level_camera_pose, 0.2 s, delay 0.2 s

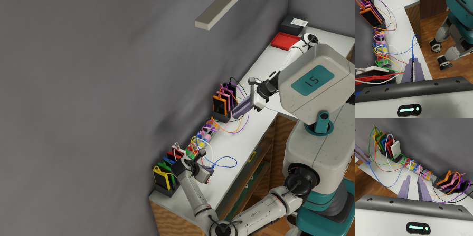R 123 1295 1230, -64 77 9, 13 0 99, 25. L -11 1390 997, 40 78 48, 71 7 -70, 6. Base. Camera 1544, -8 72 69, 99 11 0
R531824557436577509513500599025 L497847499540578548571507430006 B500500500

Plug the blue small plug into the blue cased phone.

R526822549439577480469500595025 L504843512554543572578506438000
